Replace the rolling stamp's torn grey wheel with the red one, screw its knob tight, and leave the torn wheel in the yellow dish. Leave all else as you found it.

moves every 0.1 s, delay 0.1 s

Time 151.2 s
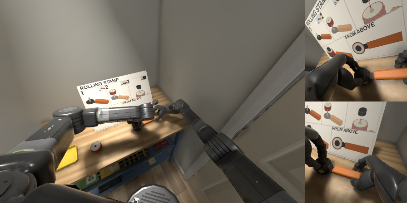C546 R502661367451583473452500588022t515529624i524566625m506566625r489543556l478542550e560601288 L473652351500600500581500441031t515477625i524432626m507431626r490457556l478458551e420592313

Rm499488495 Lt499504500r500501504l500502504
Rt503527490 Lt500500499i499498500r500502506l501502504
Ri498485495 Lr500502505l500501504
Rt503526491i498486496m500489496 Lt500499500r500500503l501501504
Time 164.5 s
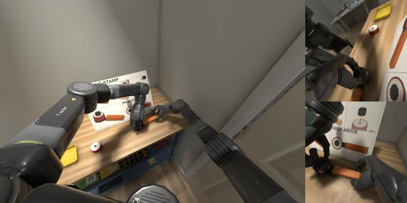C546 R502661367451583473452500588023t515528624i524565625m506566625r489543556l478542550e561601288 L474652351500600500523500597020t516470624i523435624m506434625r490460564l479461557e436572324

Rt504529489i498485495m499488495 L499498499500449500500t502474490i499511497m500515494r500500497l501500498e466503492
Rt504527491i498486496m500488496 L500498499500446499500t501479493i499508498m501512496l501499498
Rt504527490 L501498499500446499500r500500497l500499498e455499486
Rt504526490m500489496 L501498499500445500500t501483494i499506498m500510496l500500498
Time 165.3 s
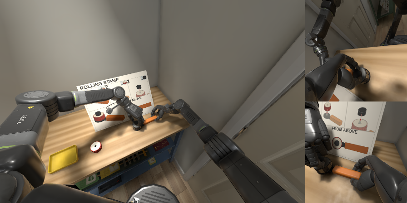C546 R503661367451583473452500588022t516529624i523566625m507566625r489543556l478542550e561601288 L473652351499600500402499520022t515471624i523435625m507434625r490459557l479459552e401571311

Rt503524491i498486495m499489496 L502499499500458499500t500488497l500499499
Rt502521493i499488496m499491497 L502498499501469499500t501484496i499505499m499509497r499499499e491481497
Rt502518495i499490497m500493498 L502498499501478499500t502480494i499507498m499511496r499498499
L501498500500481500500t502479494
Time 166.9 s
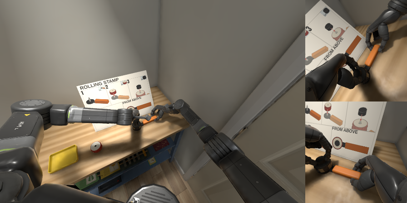C546 R502661367451583473452500588022t516529624i523566625m507566625r489543556l478542550e561601288 L474652351501600500515500401022t516470624i524435625m506433625r490457556l478458551e403580310

Rt502530488i498484494m499487495 L500499499499445501500t501486496i499505499m500510496e542522515
L500499498500445501500t500490497i499503499m500507497
Rt502529489 L500498498500458501500t500493498i500501499m500506498
Ri499485495m499488495 L500499497500479501500t500494498m499505498r500500501
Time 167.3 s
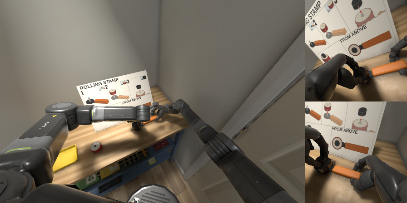C546 R502661367451583473452500588022t515529624i523566625m507566625r489543556l478542550e561601288 L474651351501600500577500437023t516472624i524435625m507434625r490457556l478458551e419589314

L499498498500494501500t500492498m499506498
Rt502528489 Lt500487496i499504499m499508497
Rt502527490i498486496m499489496 Lt501480494i499507499m500511496
Rt502526491i498487496 Lt500490497i499503499m500505498
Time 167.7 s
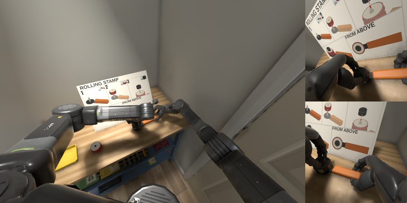C546 R502661367451583473452500588022t516528624i524565625m507566625r489543556l478542550e561601288 L474651351500600500581500441022t516472624i524435625m506434625r490457557l478458551e420590314

Lt500501500i500499500m500499500
Rt502525491m499490496 Lt500502500i500498500
Rt501524491i498487496 Lt500502500i500498500m500498500
Rt501524492 Lt500502500i500497500m500498500
Lt499502500i500497500m500497500
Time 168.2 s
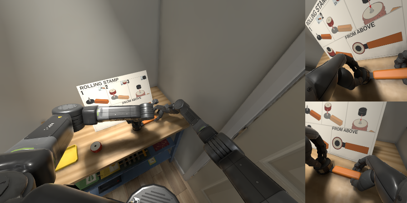C546 R502661367451583473452500588022t515529624i524566625m506566625r489543556l478542550e561601288 L474651351500600500581500441027t517475624i524433625m506433625r490457557l478458551e420590314

Rt502525491 Lt499505500i500495500m500495500r500501502l501502502
Li500497500r500503504l500501503
Lt499503500r500501503l501502506
Li500499501r500503504l500501504
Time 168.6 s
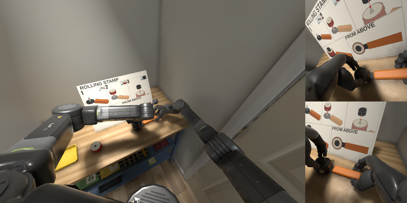C546 R502661367451583473452500588022t515528624i524566625m506566625r489543556l478542550e561601288 L474651351500600500581500441036t516479624i524428625m506428625r490459559l478459553e420589314

Rt502526490i498486495m499489495 L501499499500512500500r500502504
L501499500500533500500l500500502e476484497
L500499499500548500500r500500502
Rm500489497 L500499498500553500500r500500502
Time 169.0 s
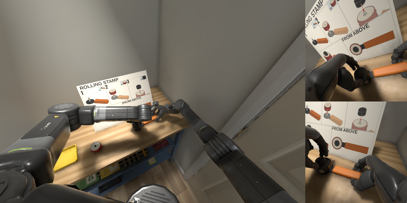C546 R502661367451583473452500588022t515529624i523566625m506566624r489543556l478542550e560601288 L473652351500600500559500419037t515480624i524427626m506427625r490461564l478460557e411585313

Rt502521493i499489497m500491497 L500499498500554500500r500499502l500500502e458477485
Rt502522493 L501498499500555500500
L501498499500554499500r500499501e468475485
Rt502521493 L501498498500553499500l501500500
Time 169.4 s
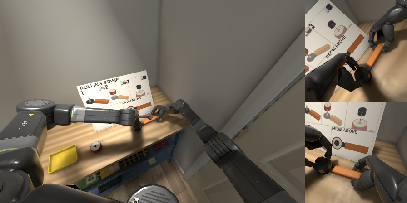C546 R502661367451583473452500588022t515528624i523566625m506566625r489543556l478542550e561601288 L474652351499600499485499401037t515480624i524427626m506427625r490460566l478460559e397575307

L501498499500548499500
L501498499500539499500e494476501
L501498500500530499500
L501498499500527499500
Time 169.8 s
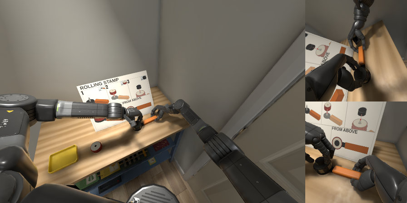C546 R503661367451583473452500588022t515528624i523566625m506566624r489543556l478542550e561601288 L474652351499600499430499429037t515480624i524427626m506427625r490460566l479460559e393565306

L501499499500525499500
L500498501501522499500
L500498501501519500500e507494506
L501498500500518500500
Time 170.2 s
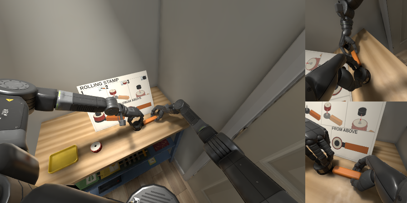C546 R502661367451583473452500588022t515528624i523566625m506566624r489543556l478542550e561601288 L474652351500600500411500454037t515480624i524427626m506427625r490460566l479460559e397558310

L501499497500518500500e495521494
L501498498500518500500
L500499498500523501500e501527496
Rt502522493 L501499499500535500500
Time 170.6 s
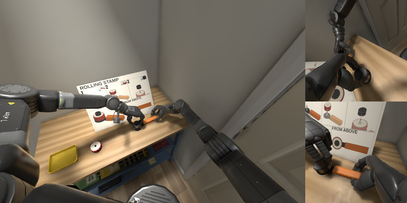C546 R502661367451583473452500588022t515528624i523566625m506566624r489543556l478542550e561601288 L474651351500600500402500482037t515480624i524427626m506427625r490460566l479460559e396566309

L500500498500545500500
Ri498488496 L502498499500551499500
L502499499500554500500
L501499499501555500500e546506523
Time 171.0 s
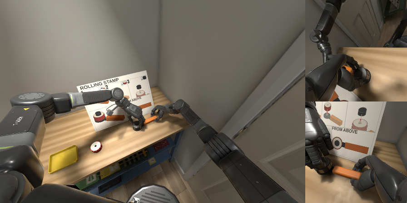C546 R502661367451583473452500588022t515528624i523566625m506566624r489543556l478542550e561601288 L474652351501600500411501545037t515480624i524427626m506427625r490460566l479460559e408575314

L501499499501555501500
Rt503523492 L501498500501555501500
L500499499501555502500e548495516
L500499499501555502500e546490514
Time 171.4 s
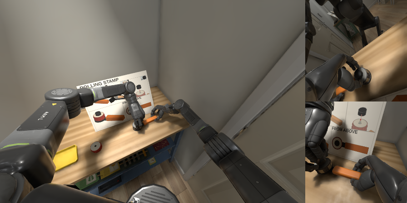C546 R502661367451583473452500588022t515528624i523566625m506566624r489543556l478542550e561601288 L474651351501600500460501592037t515480624i524427626m506427625r490460566l479460559e422575320

Rt503524491i499488496 L500498500501550502500
L500498500501531501500
L499499500501512501500
hold
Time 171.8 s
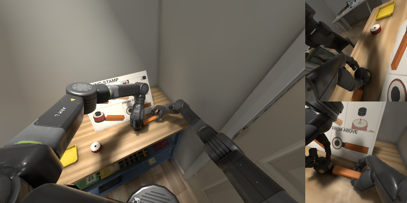C546 R502661367451583473452500588022t515529624i523566625m506566624r489543556l478542550e560601288 L474652351501600500524500597037t515480624i524427626m506427625r490460566l479460559e435573324

Rt503525491i499487496m499489496
hold
Lt500499500i500502500
Lt500495500i500507500m500505500
hold
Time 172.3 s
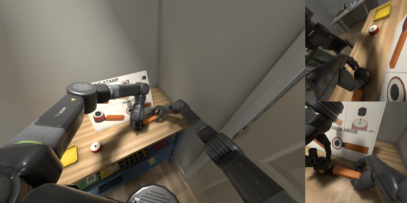C546 R502661367451583473452500588022t515529624i524566625m506566624r489543556l478542550e560601288 L473652351500600500526500597036t515479624i524428626m506427625r490460566l479460559e436573324

Rt503524492m500490497 Lt500495500i500506500m500505500
Lt500496500m500505500
Lt500499500m500501500
Lt501486496i498509497m500506497r500500498l500500499
Rt502523493i498488497m499491497 Lt502475491i498514495m500511495r500500497l500500497
